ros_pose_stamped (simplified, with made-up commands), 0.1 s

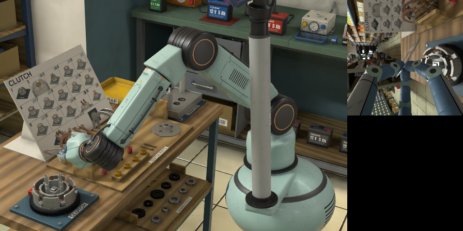R 433 389 205, 79 -43 -44, -21 47 -85, 0, tips 0 -10 147, 6 3 146, -6 4 146. Base. Camera -481 1501 1049, 41 -79 -46, -88 -48 3
pose: {position: {x: 0.4326, y: 0.3887, z: 0.2046}, orientation: {x: -0.311, y: 0.788, z: -0.408, w: 0.339}}
gripper: {position: 0.0000}
thumb: {thumb_x: 0.0000, thumb_y: -0.0097, thumb_z: 0.1467}
index: {index_x: 0.0064, index_y: 0.0034, index_z: 0.1459}
middle: {middle_x: -0.0060, middle_y: 0.0037, middle_z: 0.1457}
base: {forward: 0.0000, left: 0.0000, turn_left: 0.000}

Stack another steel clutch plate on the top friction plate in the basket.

pose: {position: {x: 0.4343, y: 0.4070, z: 0.1774}, orientation: {x: -0.348, y: 0.738, z: -0.457, w: 0.355}}
thumb: {thumb_x: 0.0000, thumb_y: 0.0003, thumb_z: 0.1416}
index: {index_x: 0.0004, index_y: -0.0046, index_z: 0.1409}
middle: {middle_x: 0.0000, middle_y: -0.0033, middle_z: 0.1407}
base: {forward: 0.0002, left: 0.0000, turn_left: -0.001}
